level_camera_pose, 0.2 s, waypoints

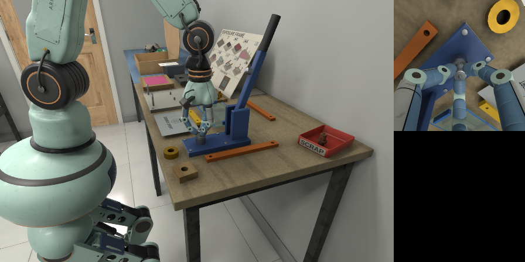R 2 312 581, -1 100 0, -58 -1 81, 11, tips 0 -13 146, 12 7 146, -12 7 146. Base. Camera 374, -1 48 88, 100 3 0
R501578395499600500442499581011t500500500i500500500m500500500 B500500500

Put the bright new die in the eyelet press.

R501578395499600500442499581028t500528481i465479469m533481471
